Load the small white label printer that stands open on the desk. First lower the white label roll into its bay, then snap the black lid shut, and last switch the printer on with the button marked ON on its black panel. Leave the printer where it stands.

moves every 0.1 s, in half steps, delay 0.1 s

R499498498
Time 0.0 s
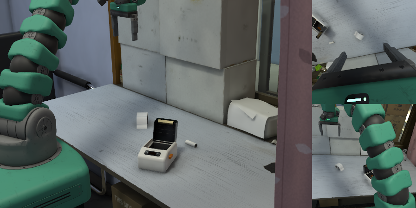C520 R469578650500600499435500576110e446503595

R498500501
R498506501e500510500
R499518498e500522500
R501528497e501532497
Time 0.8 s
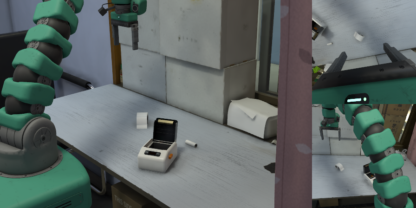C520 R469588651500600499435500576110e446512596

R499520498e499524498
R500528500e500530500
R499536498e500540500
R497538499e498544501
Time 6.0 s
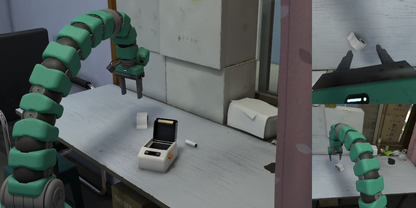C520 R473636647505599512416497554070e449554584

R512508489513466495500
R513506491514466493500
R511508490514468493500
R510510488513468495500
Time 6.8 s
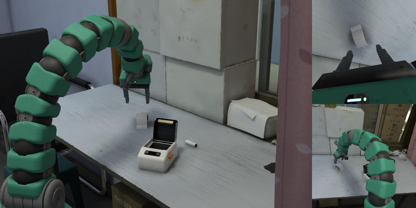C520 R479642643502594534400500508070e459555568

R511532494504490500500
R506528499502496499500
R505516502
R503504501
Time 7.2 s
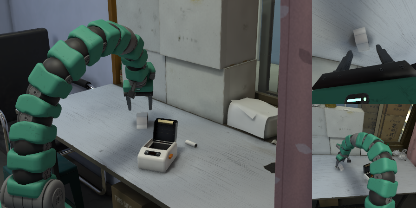C520 R481648642501593536400500503070e463558567

R500500500
R500498500
hold
hold
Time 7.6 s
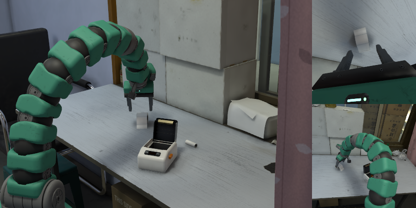C520 R481648642501593536400500503070e463558567

hold
hold
hold
R499496498
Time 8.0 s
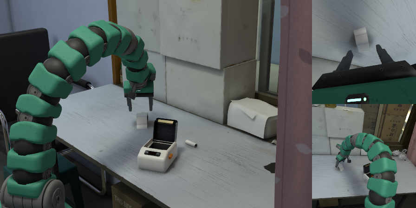C520 R481648642501593536400500503070e463558567

hold
hold
hold
R500504509
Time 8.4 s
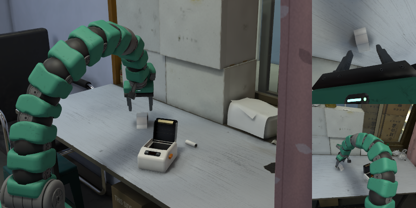C520 R481648642501593536400500503070e463558567

R503514519500502500500
R504524525
R502528526500502500500
R500526521
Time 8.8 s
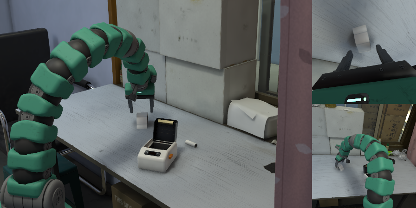C520 R482653647501593535400500504070e463562573

R499522512
R500512504
R498506501
hold
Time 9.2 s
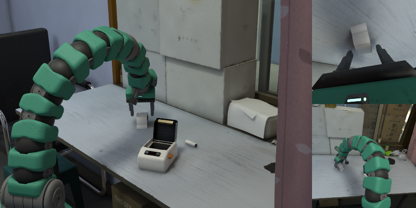C520 R482656649502593536400500504070e463564575

hold
hold
R500498500500500500460
R500498500500500500460
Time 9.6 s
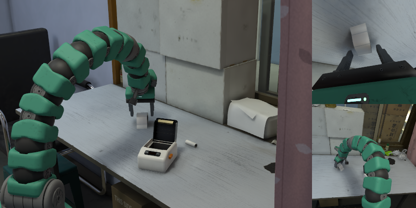C520 R482656649502593536400500504070e463564575

R499498498500500500460
R499498498500500500460
R500498500500500500490
R500496500500500500490
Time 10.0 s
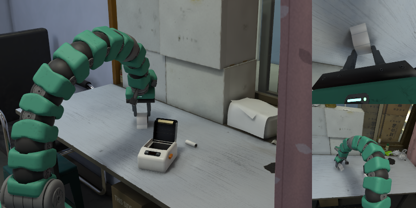C520 R482657649501593536400500504044e464564575

R499490494500500500490
R501480484
R503466467500502500500
R504454448
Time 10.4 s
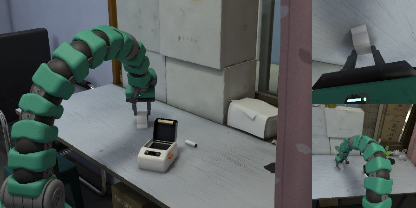C520 R482653646502593536400500505044e463562572

R507442431498504501500
R510436420498508501500
R512436412496510502500
R513434409494512501500
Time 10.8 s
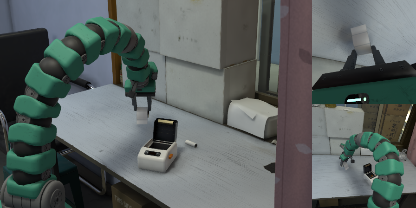C520 R484641629503593535401500510044e462552555

R515436408494514501500
R514436407494514501500
R516440406493514504500
R516444406493516504500e490472421
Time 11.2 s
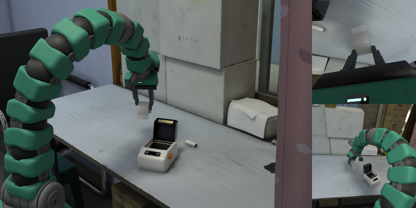C520 R487628610506595532402499520044e459543537

R518452402492516502500
R522456400494516501500
R525470397494514501500
R529490396494512501500
